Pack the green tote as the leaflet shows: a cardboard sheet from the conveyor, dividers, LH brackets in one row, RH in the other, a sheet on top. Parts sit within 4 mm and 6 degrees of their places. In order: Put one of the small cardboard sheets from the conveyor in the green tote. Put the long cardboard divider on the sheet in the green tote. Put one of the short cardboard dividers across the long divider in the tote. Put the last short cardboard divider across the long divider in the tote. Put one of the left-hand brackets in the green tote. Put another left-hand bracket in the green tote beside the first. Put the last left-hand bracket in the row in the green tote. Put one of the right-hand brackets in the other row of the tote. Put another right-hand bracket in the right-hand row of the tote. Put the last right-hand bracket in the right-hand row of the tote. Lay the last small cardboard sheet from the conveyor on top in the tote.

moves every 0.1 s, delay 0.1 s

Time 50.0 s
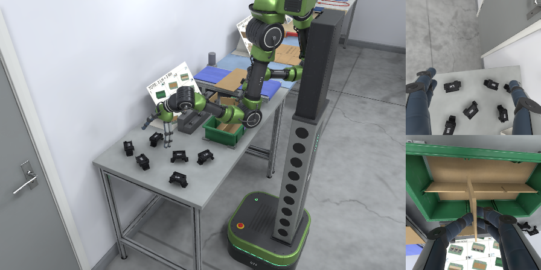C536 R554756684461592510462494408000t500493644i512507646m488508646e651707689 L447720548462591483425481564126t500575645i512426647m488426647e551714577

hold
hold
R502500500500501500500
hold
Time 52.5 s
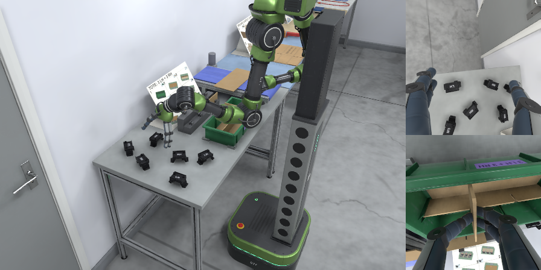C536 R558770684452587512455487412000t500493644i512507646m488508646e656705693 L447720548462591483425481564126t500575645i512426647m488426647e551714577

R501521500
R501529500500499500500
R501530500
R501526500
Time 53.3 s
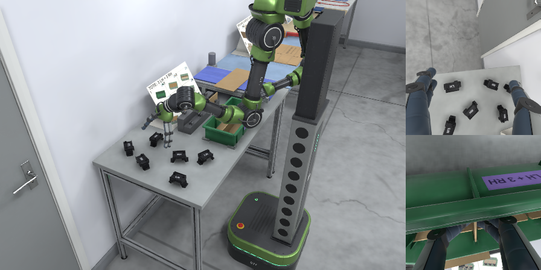C536 R558783684452587511456487411000t500493644i512507646m488508646e653706692 L447720548462591483425481564126t500575645i512426647m488426647e551714577

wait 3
Rt500512494i500487494m500489495
Rt500501500i500499500m500499500
Rt500499500i500501500m500501500
Rt500498500i500503500m500503500
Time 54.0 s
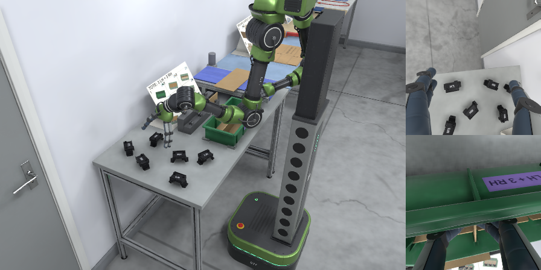C536 R558783684452587511456487411001t500491645i512509647m488509646e653706692 L447720548462591483425481564126t500575645i512426647m488426647e551714577

Rt500497499i500503499m500503499
Rt500494500i500506500m500505500
Rt500494501
Ri500504500
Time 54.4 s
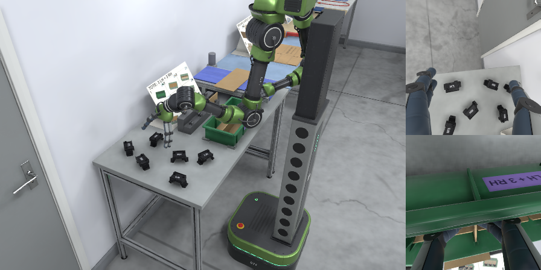C536 R558783684452587511456487411011t500486645i512514647m488514646e653706692 L447720548462591483425481564126t500575645i512426647m488426647e551714577

hold
hold
Rt500499500
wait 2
R501489500
R501477500500501501500
R501463501498504501500
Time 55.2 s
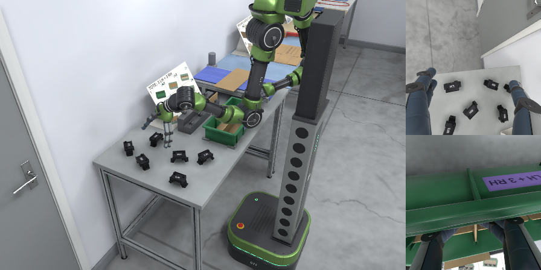C536 R558783684452587511456487411015t500483645i512515646m488515646e653706692 L447720548462591483425481564126t500575645i512426647m488426647e551714577

R501458504495509501500
R500463508492516501500
R500474512489521500500
R499483515487526499500
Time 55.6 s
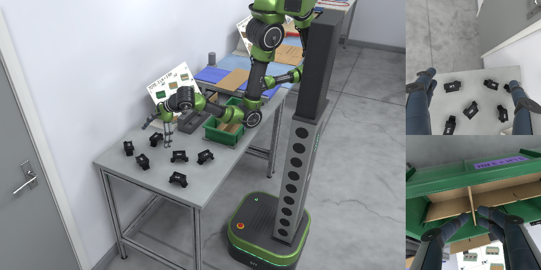C536 R558770685452587511448482416015t500483645i512515646m488515646e656705691 L447720548462591483425481564126t500575645i512426647m488426647e551714577

R499488517485530499500
R499491518484533500500
R499492518483534502500
R499493519483535504500
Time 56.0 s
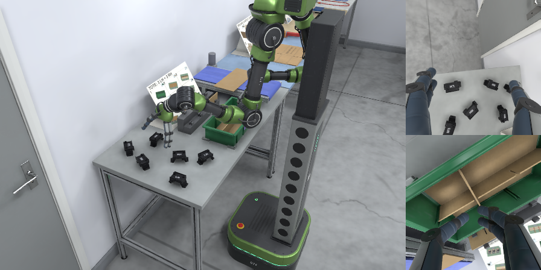C536 R558765691456589512424471442015t500483645i512515646m488515646e654707681 L447720548462591483425481564126t500575645i512426647m488426647e551714577

R500493519483536506500
R500494519484538507500
R500494518485540508500
R500495518485541508500
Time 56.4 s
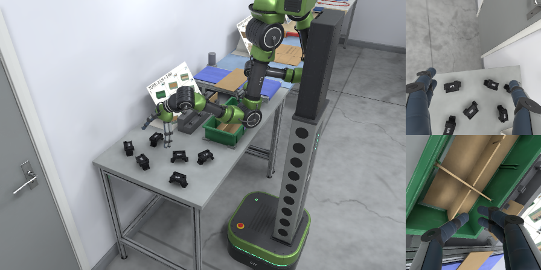C536 R557763697456589513411458485015t500483645i512515646m488515646e651708672 L447720548462591483425481564126t500575645i512426647m488426647e551714577

R500496518485543509500
R500496518485544508500
R499496518486545507500
R499496518485546505500
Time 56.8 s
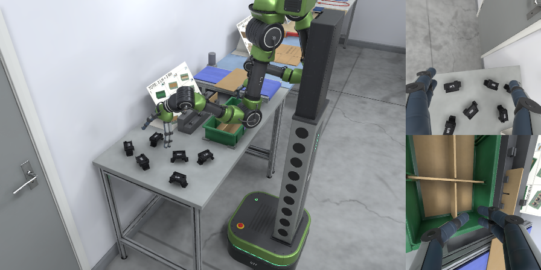C536 R557761704456587521424451543015t500483645i512515646m488515646e646709664 L447720548462591483425481564126t500575645i512426647m488426647e551714577

R499497518485546503500
R499498518484545502500
R498498519483544501500
R498498519483542500500
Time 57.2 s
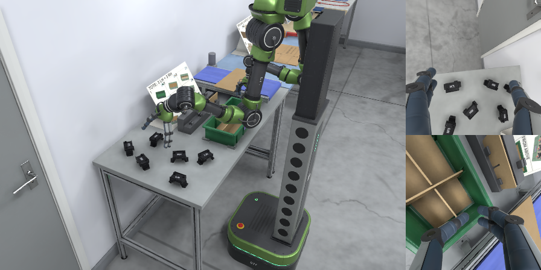C536 R556761710465590527461460583015t500483645i512515646m488515646e639710662 L447720548462591483425481564126t500575645i512426647m488426647e551714577

R498498519483540500500
R499498519483536500500
R500498519484532500500
R500499519484529500500
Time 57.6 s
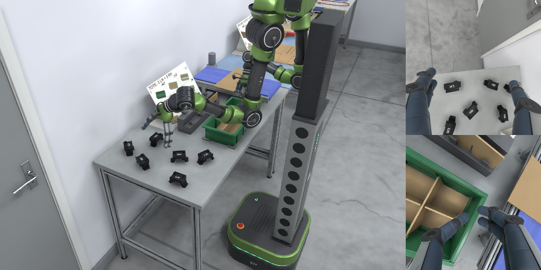C536 R556760716476594523499476597015t500483645i512515646m488515646e633712664 L446720548462591483425481564126t500575645i512426647m488426647e551714577

R500499519485527499500
R500499520487527499500
R500499519488527499500
R500499519490528499500
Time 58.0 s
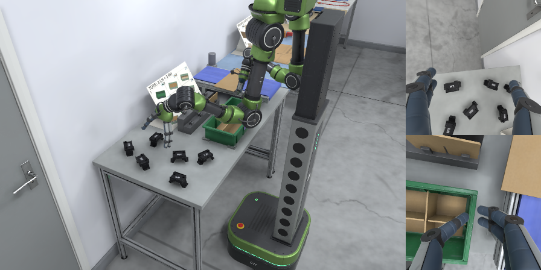C536 R555760723483598511535495593015t500483645i512515646m488515646e625713668 L446720548462591483425481564126t500575645i512426647m488426647e551714577

R500500519491529498500
R499500519492531498500
R499500519492532498500
R499500519493534498500
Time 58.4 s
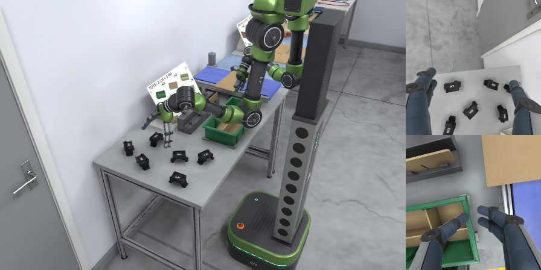C536 R555760729487599506562503579015t500483645i512515646m488515646e623714670 L447720548462591483425481564126t500575645i512426647m488426647e551714577

R499500519494535497500
R499500518495536497500
R499500518496536497500
R499500518496536497500
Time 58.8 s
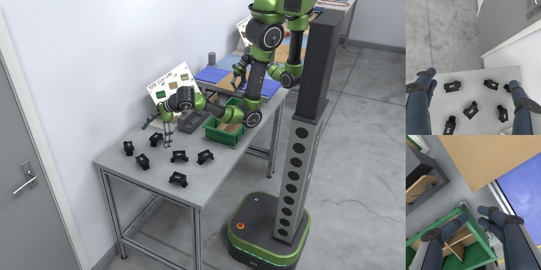C536 R555760735493600502588506547015t500483645i512515646m488515646e622714671 L447720548462591483425481564126t500575645i512426647m488426647e551714577

R500500519497535497500
R500500518498534498500
R500500518498532498500
R499499516499530498500
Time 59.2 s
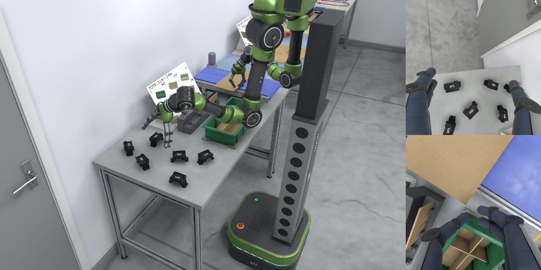C536 R554760741497600500600503507015t500483645i512515646m488515646e621714671 L447720548462591483425481564126t500575645i512426647m488426647e551714577

R499499515499528498500
R499499512500525498500
R500499510500523498500
R500499507501521498500
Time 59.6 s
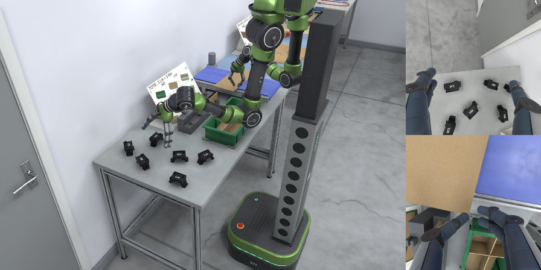C536 R554760747499600499596501473015t500483645i512515646m488515646e621714673 L447720548462591483425481564126t500575645i512426647m488426647e551714577

R500499505501518498500
R500500503501512498500
R501500501500506499500
hold
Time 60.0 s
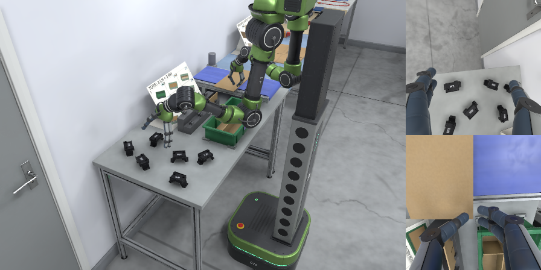C536 R554760749501600499588499453015t500483645i512515646m488515646e621714673 L447720548462591483425481564126t500575645i512426647m488426647e551714577

hold
hold
B501503500
B505513500
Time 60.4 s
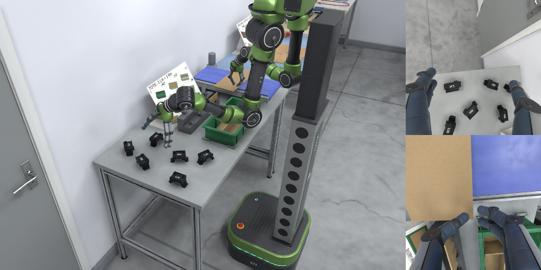C536 R553760749501600499588498452015t500483645i512515646m488515646e621714673 L446720548462591483425481564126t500575645i512426647m488426647e550714577

B510527500
B514540500
B516548500
B518552500
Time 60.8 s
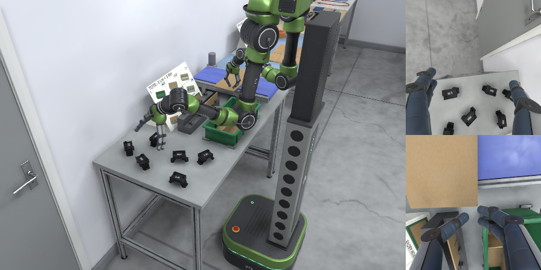C536 R544761741501600498588498452015t500483645i512515646m488515646e613714666 L437720540461590482425481564126t500575645i512426647m488426647e542714570

B518551499
B516546499
B513536500
B508523500
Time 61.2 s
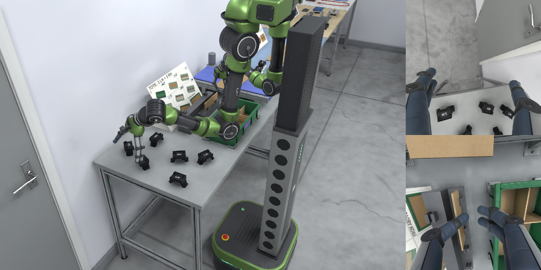C536 R524760723502600499588498452015t500483645i512515646m488515646e592714648 L416721522462591483425481564126t500575645i512426647m488426647e522714553

B503509500
hold
hold
hold
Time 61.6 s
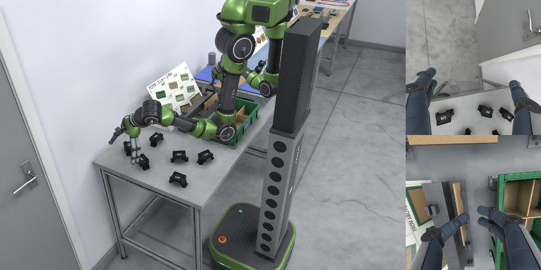C536 R523760723501600499588498452015t500483645i512515646m488515646e590714647 L416720522462591483425481564126t500575645i512426647m488426647e520714551

hold
hold
hold
hold
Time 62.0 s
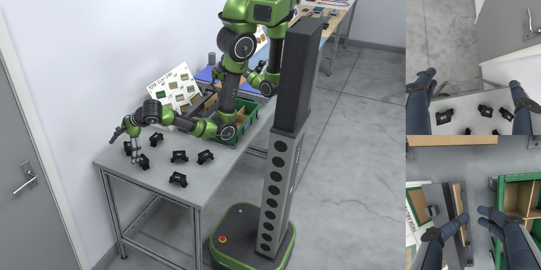C536 R523760722502600499588498452015t500483645i512515646m488515646e590714647 L415721521462591483425481564126t500575645i512426647m488426647e520714551

hold
hold
hold
hold
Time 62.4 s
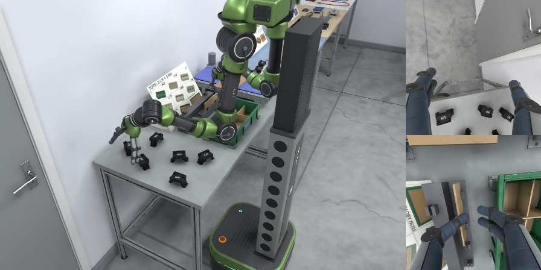C536 R523760723501600499588498452015t500483645i512515646m488515646e590714647 L416720522462591483425481564126t500575645i512426647m488426647e520714551

hold
R494503503
R488508506501501500500
R482513510
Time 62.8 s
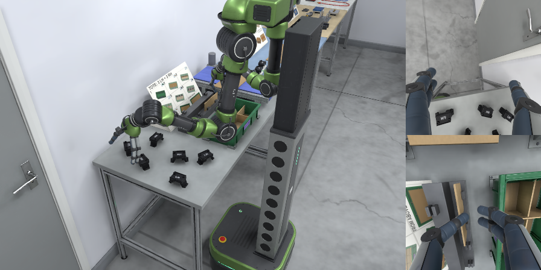C536 R521761723502600499587498451015t500483645i512515646m488515646e589714648 L416720522462591483425481564126t500575645i512426647m488426647e520714551

R481516511502501500500
R486518509
R492520505
R497519501
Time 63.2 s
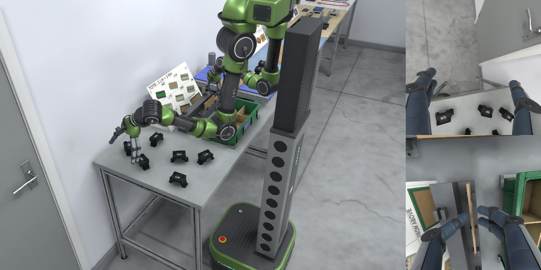C536 R516767727502600500587499451015t500483645i512515646m488515646e587714652 L416720522462591483425481564126t500575645i512426647m488426647e520714551

R500517500
hold
hold
R501501500
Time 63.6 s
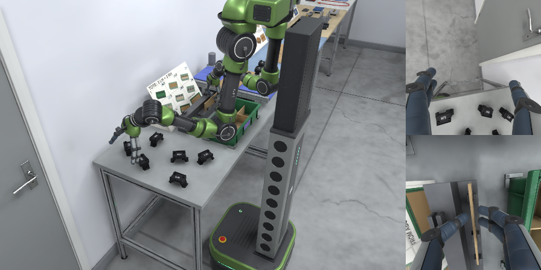C536 R516772727502600501587499451015t500483645i512515646m488515646e586714652 L416720522462591483425481564126t500575645i512426647m488426647e520714551

hold
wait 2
Rt500505500i500496500m500496500
hold
Ri500496500m500496500
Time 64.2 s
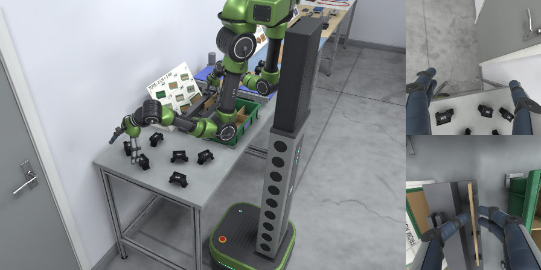C536 R516772727502600501587499451011t500485645i512514646m488513646e586714652 L416720522462591483425481564126t500575645i512426647m488426647e520714551

Rt500505500i500495500m500496500
Rt500505500i500495500m500496500
Rt500505500i500495500m500496500
Rt500499500i500498500m500500501
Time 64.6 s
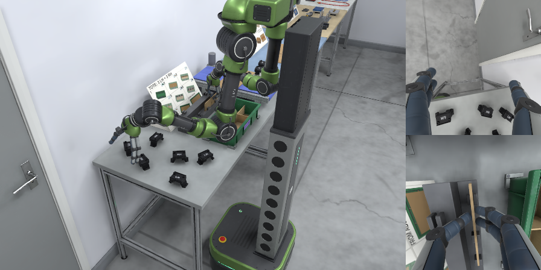C536 R516772727502600501587499451002t500491646i512509647m488509647e586714652 L416720522462591483425481564126t500575645i512426647m488426647e520714551

Rt500510495i500492497m500493497
Rt500520488i500485492m500484492
Rt500528482i500479488m500478488
R501494500t500526484
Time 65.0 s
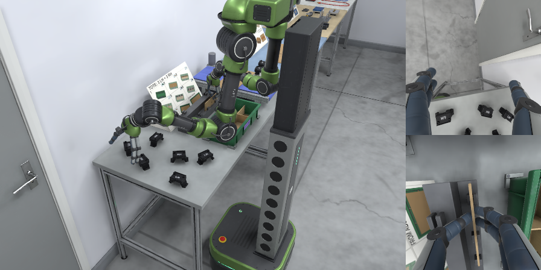C536 R516772727502600501587499451000t500492645i512508647m488508646e586714652 L416720522462591483425481564126t500575645i512426647m488426647e520714551

R501484500i500479489
R501471500
R501459499
R503457494500496500500
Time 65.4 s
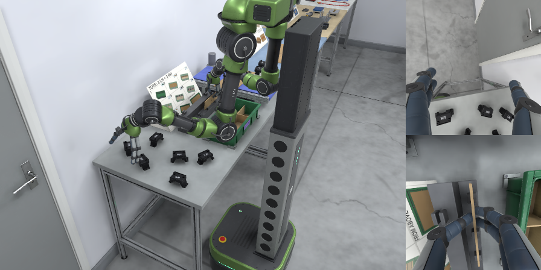C536 R516766727502600501587499451000t500493644i512508646m488508646e586714652 L416720522462591483425481564126t500575645i512426647m488426647e520714551

R505465484500489500500
R509477471501480500500
R511486460502471501500
R513491453502466501500
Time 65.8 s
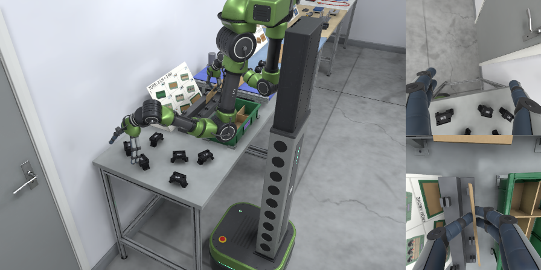C536 R517756722501600502592499460000t500493644i512508646m488508646e588714650 L416720522462591483425481564126t500575645i512426647m488426647e520714551

R514493449502463500500
R514495448502462500500
R514497447502461500500
R514499447502461499500t500524486
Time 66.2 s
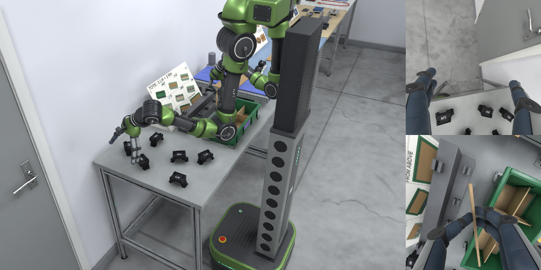C536 R521753706500600505600500500000t500493644i512508646m488508646e596713641 L416720522462591483425481564126t500575645i512426647m488426647e520714551

R514500447503461499500
R514502447503462499500
R514503448503462498500
R514504451503464498500
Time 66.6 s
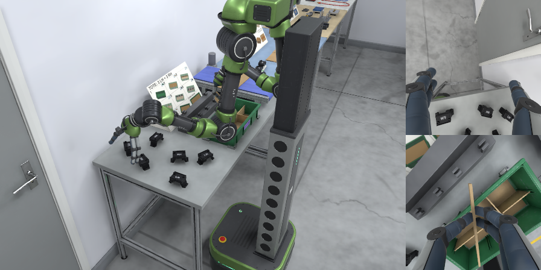C536 R525753686498600509587497549000t500493644i512508646m488508646e608710634 L416720522462591483425481564126t500575645i512426647m488426647e520714551

R513504456502467498500
R511505462502472498500
R509504469501477498500
R507503476501482499500
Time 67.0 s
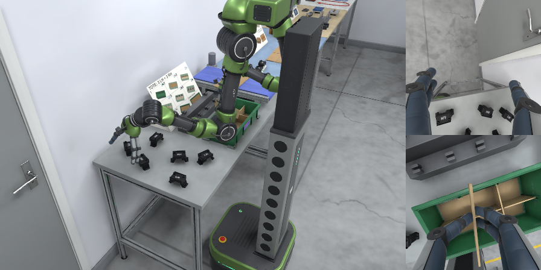C536 R529754672496599512565493576000t500493644i512508646m488508646e615708634 L416720522462591483425481564126t500575645i512426647m488426647e520714551

R506503483501487499500
R504502489
R502501494500496500500
hold
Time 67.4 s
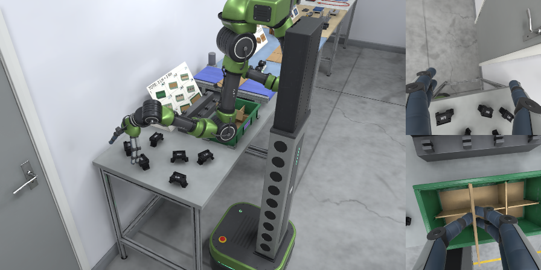C536 R530755665496599513551491586000t500493644i512508646m488508646e619707636 L416720522462591483425481564126t500575645i512426647m488426647e520714551

hold
hold
hold
R501504501501501499500t500523486i500478488m500478488
R500508501502501498500
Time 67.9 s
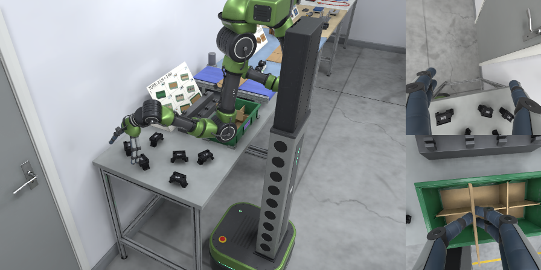C536 R530756665495599512550491586000t500493644i512508646m488508646e619707636 L416720522462591483425481564126t500575645i512426647m488426647e520714551

R500511501
R500511500
R502511499501500500500
R504509498
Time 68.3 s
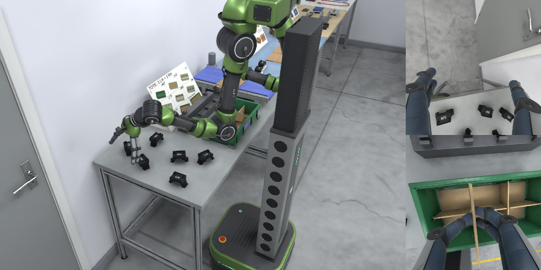C536 R530759665497599514550489586000t500493644i512508646m488508646e619707637 L416720522462591483425481564126t500575645i512426647m488426647e520714551

R503509499500500498500
R501511500498500496500
R499513501497500496500
R498515502497500496500
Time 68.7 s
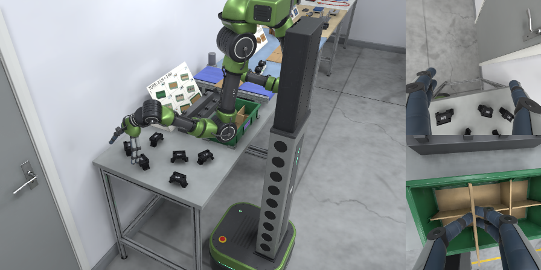C536 R530763665500599514550488586000t500493644i512508646m488508646e618708638 L416720522462591483425481564126t500575645i512426647m488426647e520714551

R499516502498500497500
R499516502498500497500
R500511501499500498500
hold
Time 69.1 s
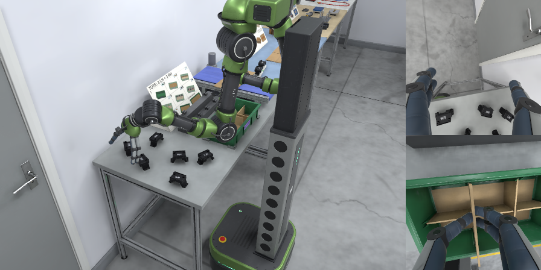C536 R530767665504599511549489586000t500493644i512508646m488508646e615709639 L416720522462591483425481564126t500575645i512426647m488426647e520714551

hold
hold
hold
R501510500
R501521500501500500500t500523488
